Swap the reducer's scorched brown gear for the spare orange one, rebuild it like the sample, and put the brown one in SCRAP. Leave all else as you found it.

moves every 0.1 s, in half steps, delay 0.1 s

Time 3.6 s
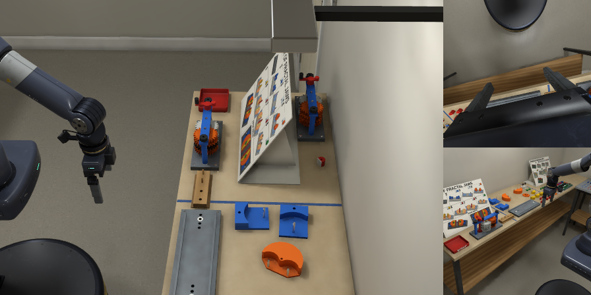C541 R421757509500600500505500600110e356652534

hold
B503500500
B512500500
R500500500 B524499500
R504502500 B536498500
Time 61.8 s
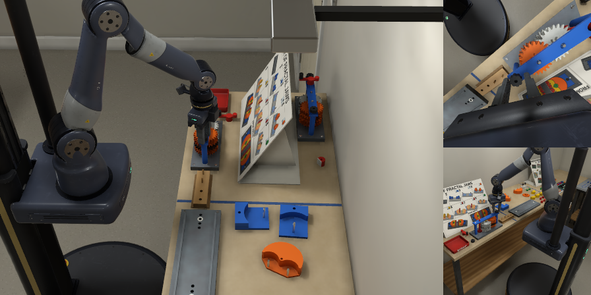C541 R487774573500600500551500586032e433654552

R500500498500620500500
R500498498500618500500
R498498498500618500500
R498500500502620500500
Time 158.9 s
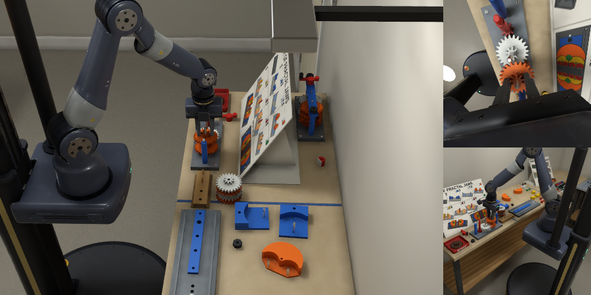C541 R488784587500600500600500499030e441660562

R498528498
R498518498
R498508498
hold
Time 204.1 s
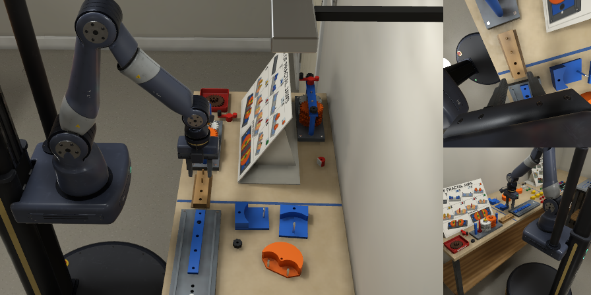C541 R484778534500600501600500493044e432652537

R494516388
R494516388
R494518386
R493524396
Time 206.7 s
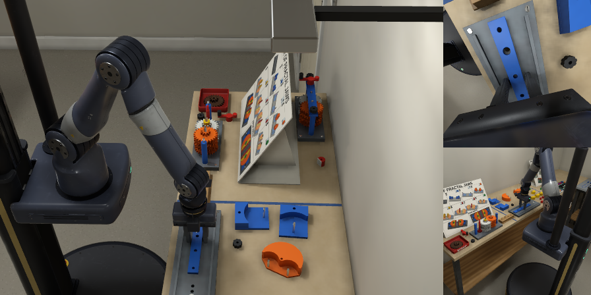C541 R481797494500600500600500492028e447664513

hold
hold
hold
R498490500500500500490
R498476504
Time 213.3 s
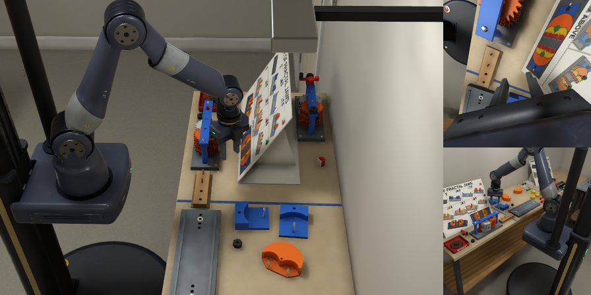C541 R507777550500600501575500567039e447660544

R515518401498454500500
R511520399498452498500
R505520397500452498500
R499518396500452500500
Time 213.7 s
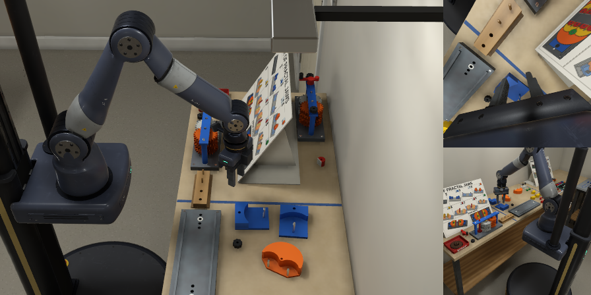C541 R510781528500600501547499588039e451662534

R497518396498452500500
R497520398498452498500
R495520398498454498500
R495520396498454500500
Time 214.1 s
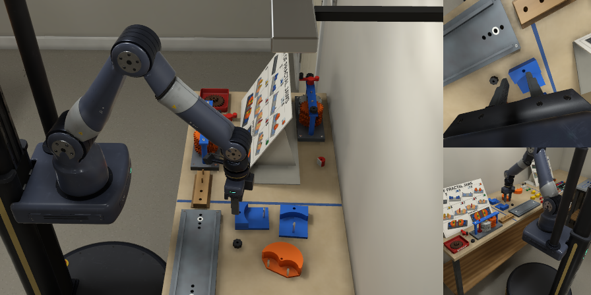C541 R509786506500600500514500599039e454666523

R496528412498460500500
R498542436500470500500
R498540468500484500500
R499522486
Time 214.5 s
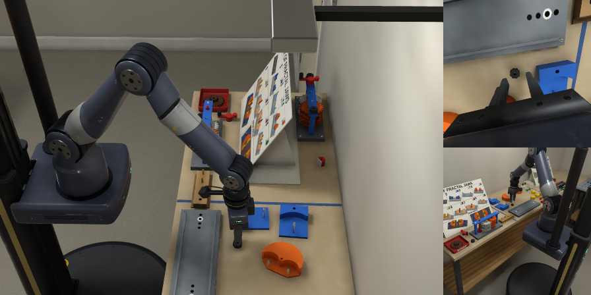C541 R508792492500600501492499600039e456670515

hold
hold
R498498502
hold
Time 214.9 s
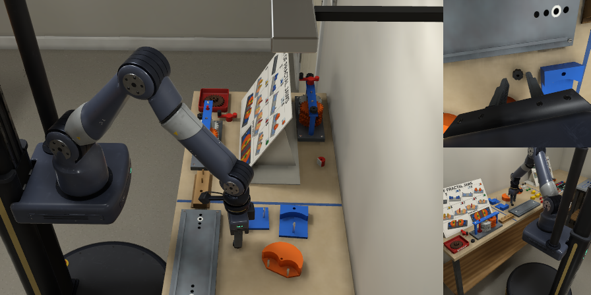C541 R508794491500600500491500600039e458672514

R498498502
R498498504
hold
hold
hold
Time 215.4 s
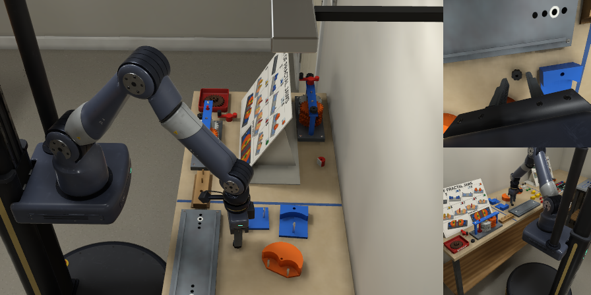C541 R508794492500600500491500600039e458672514

R498518498500500498494
R498536498
R500538498
R500526500
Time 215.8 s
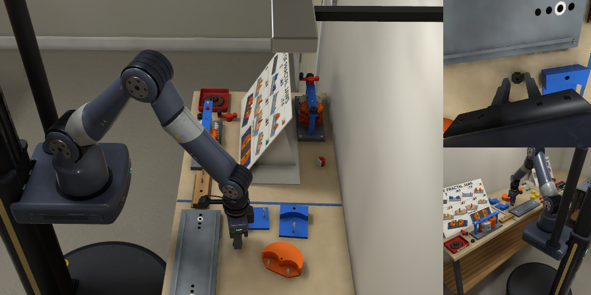C541 R508799492500600500491500600033e460674513

hold
R498502500
hold
R498498500500500500482
R498498500
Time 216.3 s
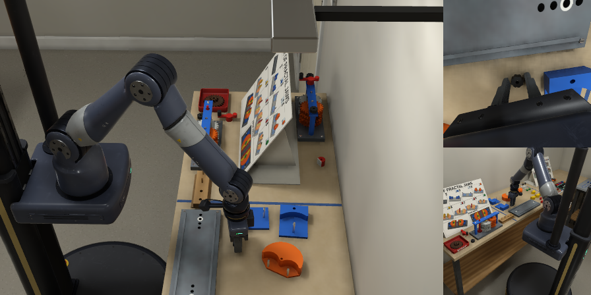C541 R508801492500600500491500600033e461676512

hold
hold
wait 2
R500500500500500500490
hold
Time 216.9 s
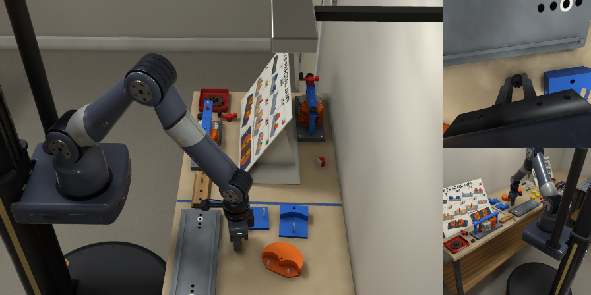C541 R508801492500600500491500600023e461676512

hold
hold
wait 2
R489470515500480500500
R478440534500460500500
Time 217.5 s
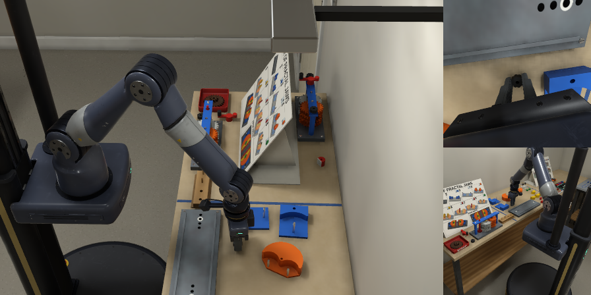C541 R508801492500600500489500599022e462676512

R464434555498436500500
R455448567500418500500
R451456574500410500500
R451454576500406500500
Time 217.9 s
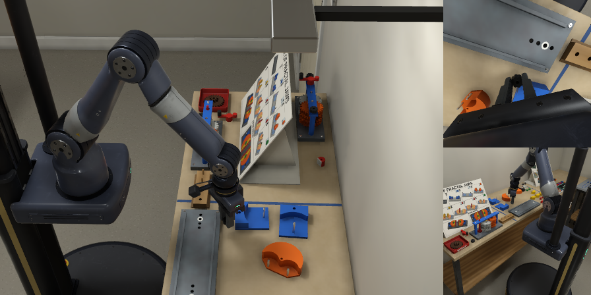C541 R501788504501600500442501581022e452665520

R451454578500406502500
R455454577500408502500
R461454579500408500500
R467456578502408500500
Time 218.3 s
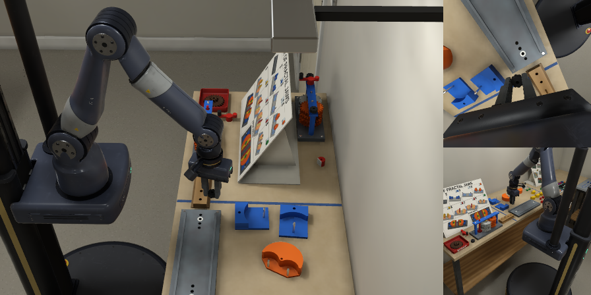C541 R491779521500600499403501524022e440656530

R474456580502408502500
R480456582500408500500
R486454585500408500500
R490454587502406502500
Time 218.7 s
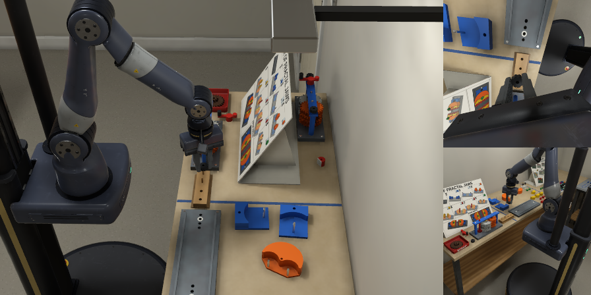C541 R486769539501600499410500456022e428651538

R496456586502408502500
R500456588502408500500
R502458586502408500500
R502464584500408500500
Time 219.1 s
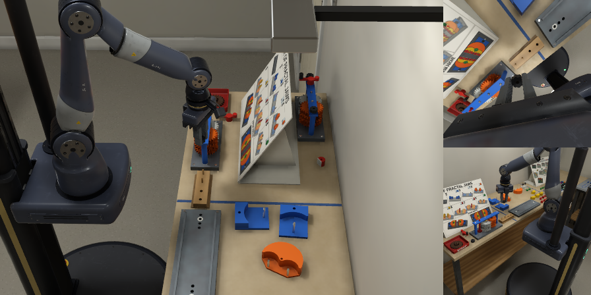C541 R486759560500600500467500406022e420649544

R501486570500422500500
R500510552502440500500
R500536532502466500500
R501548516
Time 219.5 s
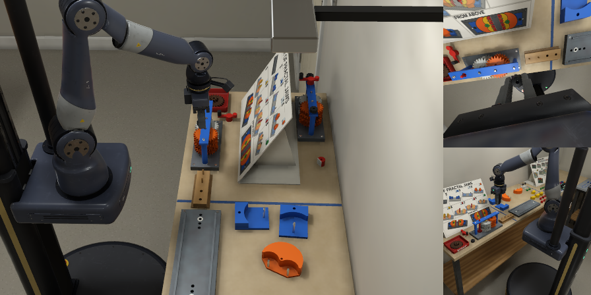C541 R486759571500600500510500401022e422649547

R500534506
hold
hold
hold
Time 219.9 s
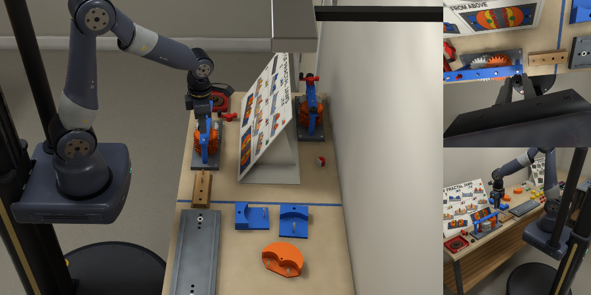C541 R486764573500600500512500401022e426651549

hold
hold
R500500496
hold
R500500496
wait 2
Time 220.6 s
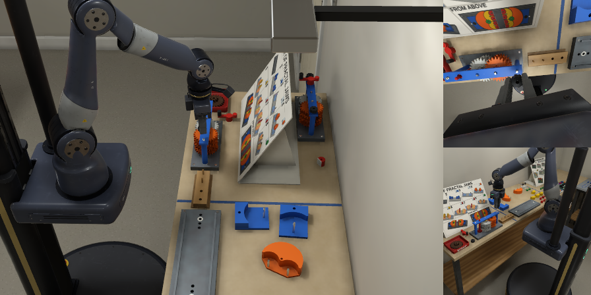C541 R486765572500600500512500401022e426651549

hold
R502518500
R504538500
R504538500
R500526498
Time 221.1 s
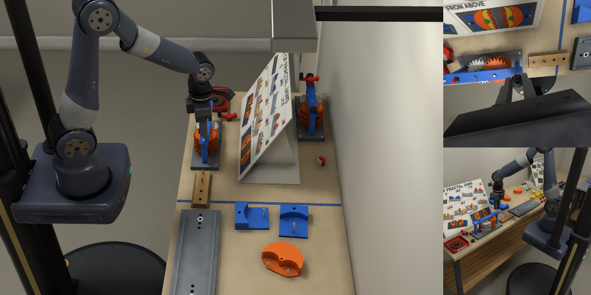C541 R487770573500600500512500401022e431653551

R498518498
R498512498
hold
R500500498
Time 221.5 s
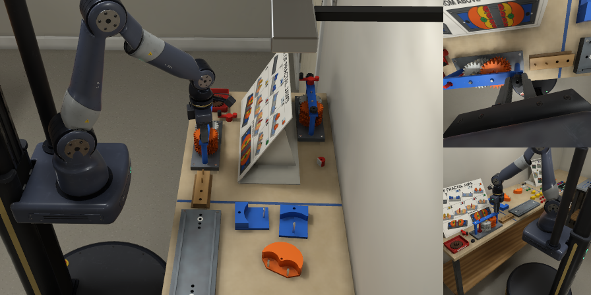C541 R487773573500600500512500401023e432653552

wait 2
R500500498500550500500
R500500498500598500500
R500500498500616500500
R500500500500620500500
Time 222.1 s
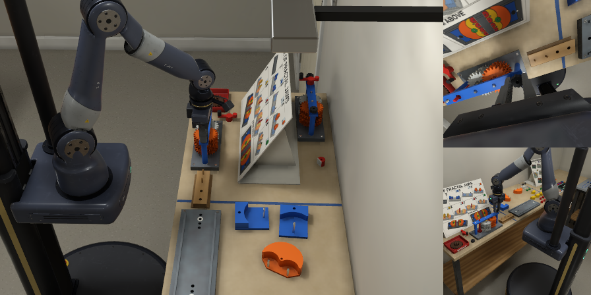C541 R487773573500600500477500403022e433654552

R500500500502618500500
R500500500502620500500
R502500500500618500500
R502500502502618500500
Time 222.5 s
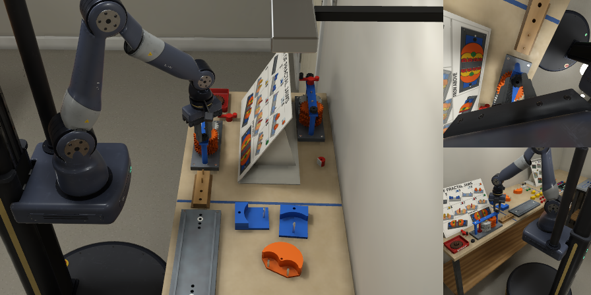C541 R487773572500600500410500457022e432653551

R502502502502618500500
R502502502502620500500
R504502502502618500500
R504502502502618500500
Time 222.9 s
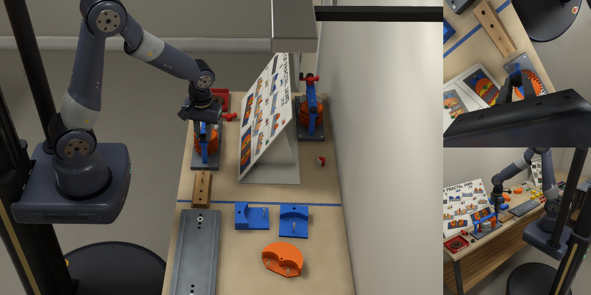C541 R486773572500600500415500553022e433653552

R504502502502618500500
R506502500500620498500
R506502500500618498500
R506502500502618498500
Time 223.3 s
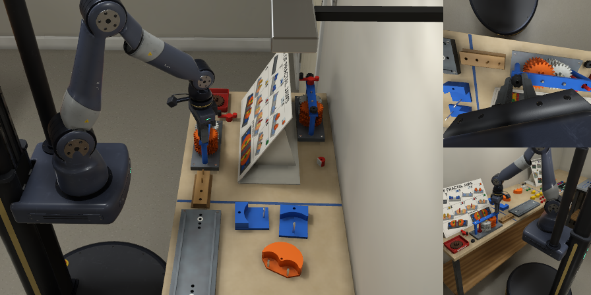C541 R486773573500600500487500599022e433654552

R506502500502618498500
R506502498500620498500
R506502498500618498500
R506502498500618498500
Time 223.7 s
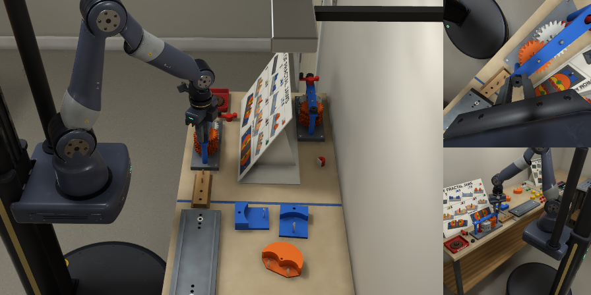C541 R486773573500600500568500573022e433654552

R506502496500618500500
R504502496500620500500
R504502496500620498500
R504502496500618500500
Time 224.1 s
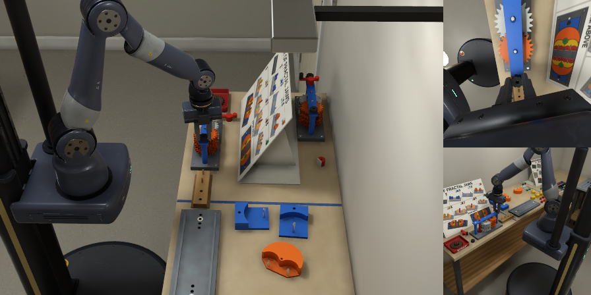C541 R486773573500600500600500504022e433654552

R502502496500618500500
R502502496500612500514
R502502496500568500510
R500500498500526500500
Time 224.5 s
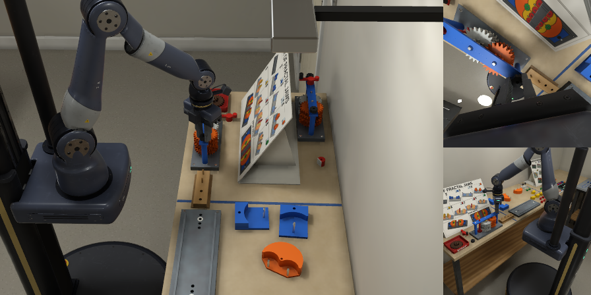C541 R487774573500600500568500427026e433654552

hold
R500498498500492500500
R500500498500450498500
R498500498500406498500
